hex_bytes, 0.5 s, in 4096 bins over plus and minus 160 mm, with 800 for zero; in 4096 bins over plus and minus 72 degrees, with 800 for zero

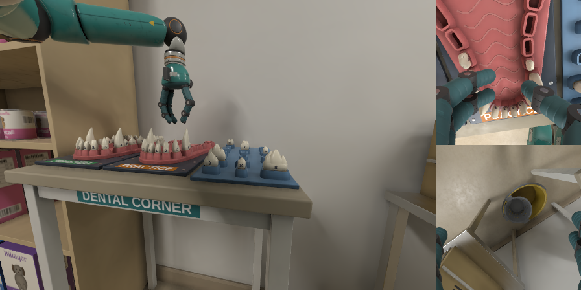R 293 -109 92, 0 100 0, -70 0 72, 126, tips 0 -75 146, 12 74 147, -12 74 147. L -123 -18 451, 0 100 0, 90 0 -43, 26, tips 0 22 146, 12 -21 147, -12 -21 147. Base. Head 46 8. Camera 88, 0 14 99, 100 0 0

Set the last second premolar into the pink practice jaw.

8008008008008008000008008008008008008008008008007FCEA67D47FB802C13C9D800800800800800800800800800800800800800800
